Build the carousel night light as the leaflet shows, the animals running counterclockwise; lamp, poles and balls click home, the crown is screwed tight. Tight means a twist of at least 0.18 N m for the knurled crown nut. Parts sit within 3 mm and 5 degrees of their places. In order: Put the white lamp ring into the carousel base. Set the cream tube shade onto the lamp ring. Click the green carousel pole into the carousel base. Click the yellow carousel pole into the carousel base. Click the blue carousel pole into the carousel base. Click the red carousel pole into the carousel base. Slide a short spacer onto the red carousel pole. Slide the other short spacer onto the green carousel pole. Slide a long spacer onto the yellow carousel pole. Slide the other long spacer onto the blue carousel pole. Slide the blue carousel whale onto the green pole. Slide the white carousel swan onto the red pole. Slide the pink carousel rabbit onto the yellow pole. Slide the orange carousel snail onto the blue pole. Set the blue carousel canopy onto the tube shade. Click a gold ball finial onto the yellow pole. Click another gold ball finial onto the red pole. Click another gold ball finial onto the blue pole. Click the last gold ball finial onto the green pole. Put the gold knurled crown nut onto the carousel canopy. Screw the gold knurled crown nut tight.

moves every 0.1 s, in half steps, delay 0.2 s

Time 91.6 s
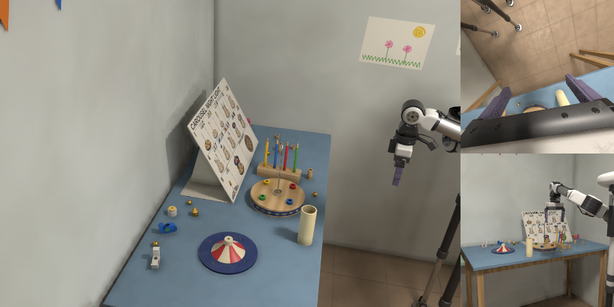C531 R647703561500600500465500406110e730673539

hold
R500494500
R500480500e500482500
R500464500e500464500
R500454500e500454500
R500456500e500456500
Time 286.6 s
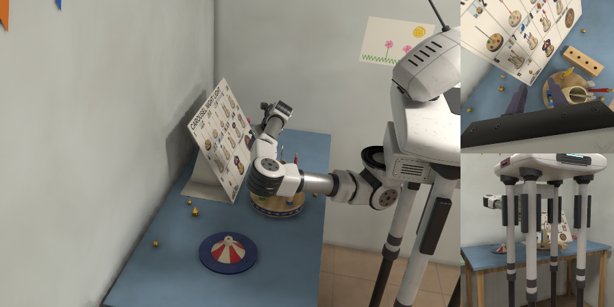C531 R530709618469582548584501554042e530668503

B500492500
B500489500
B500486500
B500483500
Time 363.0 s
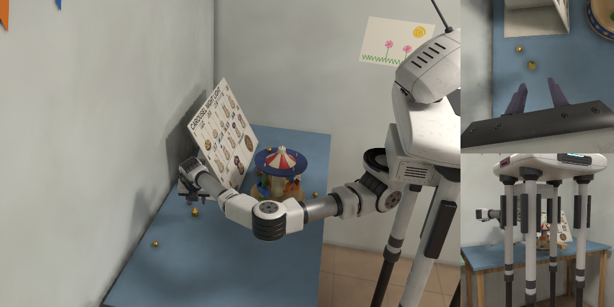C531 R476751583504590544600499494043e533692486

R477538591504502502500
R477536585504502502500
R479534578506502500500
R483526561
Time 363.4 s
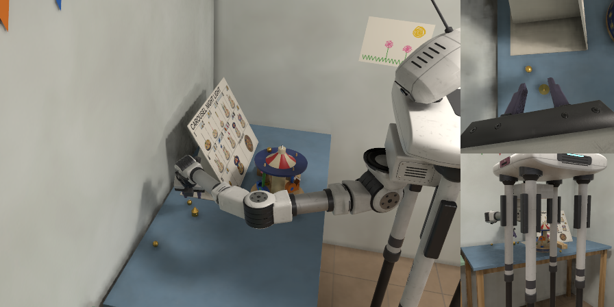C531 R471760603505588547600499492043e528699506

R488518543504500502500
R492508524
R494504511501500501500
hold
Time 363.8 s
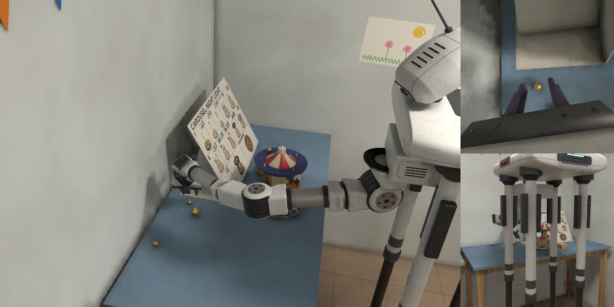C531 R468764614505587549600499491043e528703522

hold
R500500500
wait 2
R499504499
R500508497
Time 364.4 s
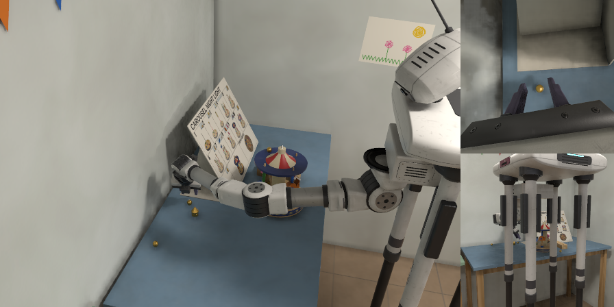C531 R467765616505587550600500491043e528703523

R499520496
R497532494
R499540496
R500540497
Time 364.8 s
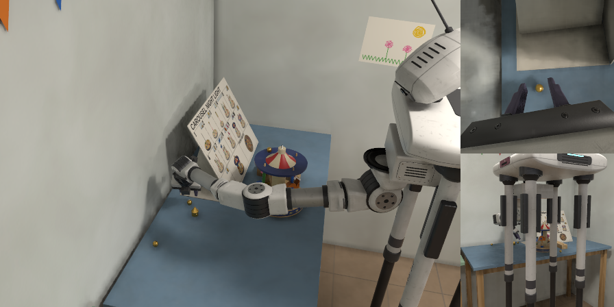C531 R467767615505587550600500491043e528704523

R499530499
R500520500
R501510501
R500504500
